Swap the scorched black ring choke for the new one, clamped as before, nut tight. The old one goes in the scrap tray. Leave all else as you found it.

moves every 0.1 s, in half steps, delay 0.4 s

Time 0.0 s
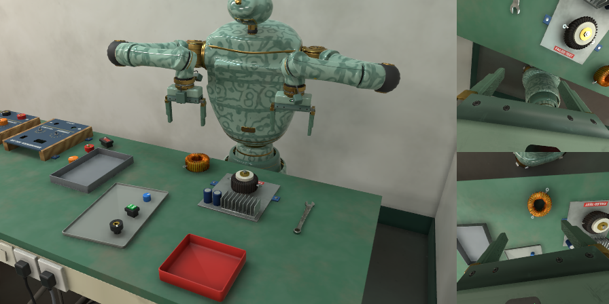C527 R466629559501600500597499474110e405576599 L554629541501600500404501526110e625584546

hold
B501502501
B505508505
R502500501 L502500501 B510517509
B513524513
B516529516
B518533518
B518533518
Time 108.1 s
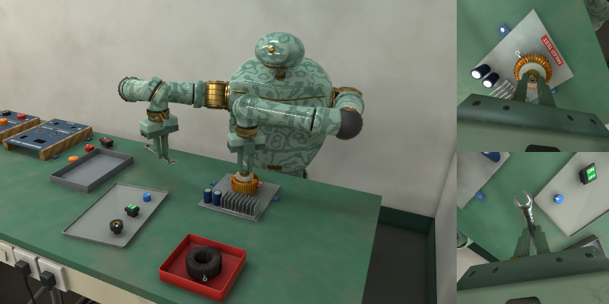C527 R448644526500600500424500435013e414606588 L516655521500600500594500533020e588606507

L500498500500440500500
L499498502500480500500
hold
hold
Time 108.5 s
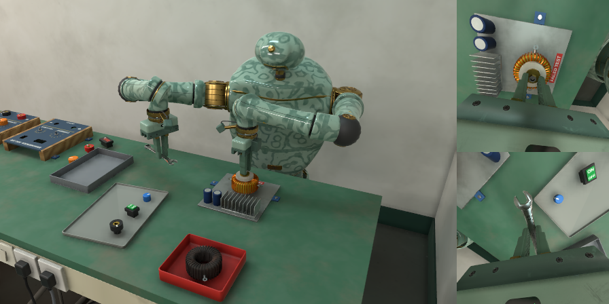C527 R448644526500600500424500435013e414606588 L516655521500600500542500591020e587611507

L502500501500502500480
hold
hold
hold
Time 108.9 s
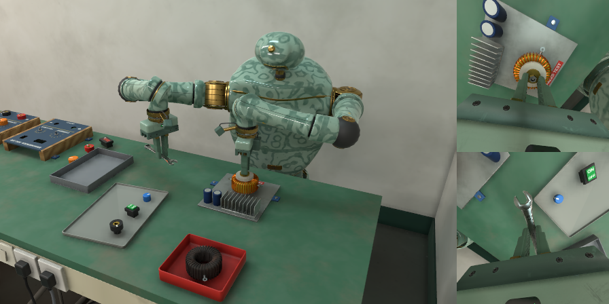C527 R448644526500600500424500435013e414606588 L516655521500600500525500597020e587613507

L502498501500508500500
L502498501499544502500
L501498503497584501500
L501498503498602499500
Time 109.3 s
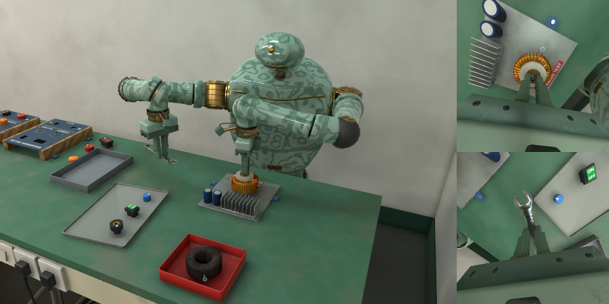C527 R448644526500600500424500435013e414606588 L516655521500600500526500597012e587613507

L501498503498606499500
L501498503499606502500e502482501
L501498503499606502500
L502498505498606499500
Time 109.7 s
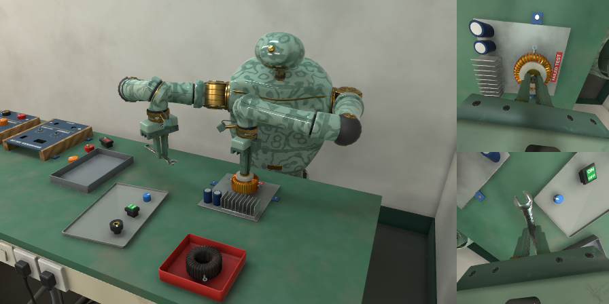C527 R448644526500600500424500435013e414606588 L516655521500600500564500577012e587610507

L502498505498608499500
L502498505500606500500
L504498506500606500500
L505498504500606500500
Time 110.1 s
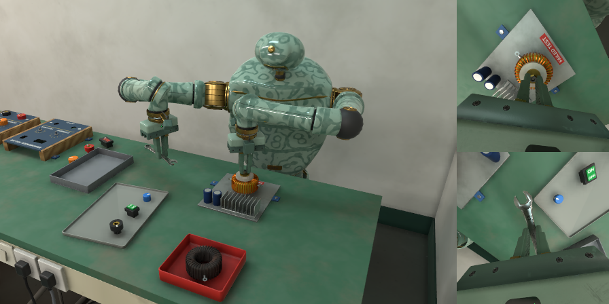C527 R448645526500600500424500435013e414606587 L516655521499600500600501508012e588606507

L505498504500606500500
L505498504498606499500
L505498504498606499500
L505498503498606499500e501490503
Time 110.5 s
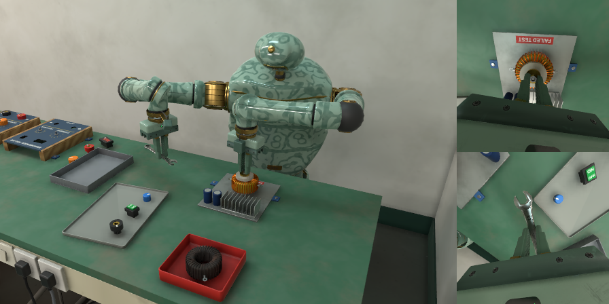C527 R448645526500600500424500435013e414606587 L516655521499600500574500433012e588601508

L505498503498608499500
L505498503498608499500
L505498503498606499500
L504498502498604499500
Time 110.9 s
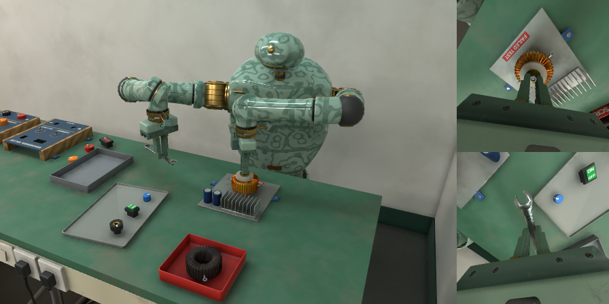C527 R448645526500600500424500435013e414606587 L516655521499600500504500400012e588597509

L504498500498606499500
L504498500498606499500
L504498500498606499500
L503498499497606501500
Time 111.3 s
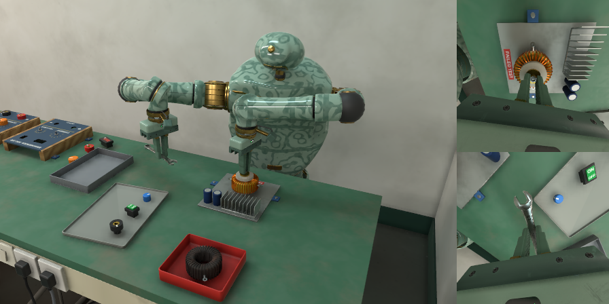C527 R448645526500600500424500435013e414606588 L516656521499600500430499428012e588594510

L503498499497606501500
L502498501497606501500
L500498500497600501500
L500498500498562499500
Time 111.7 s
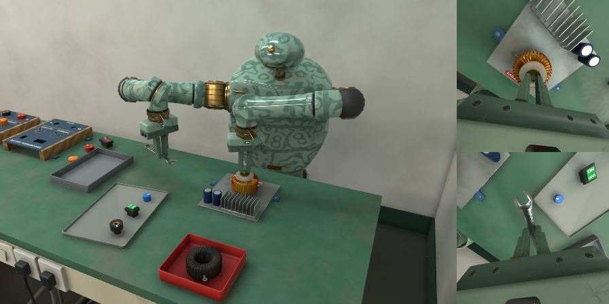C527 R448644526500600500424500435013e414606587 L516656522500600500400500500012e588592511

L500498500500520500500
hold
L500498500499500502500
hold
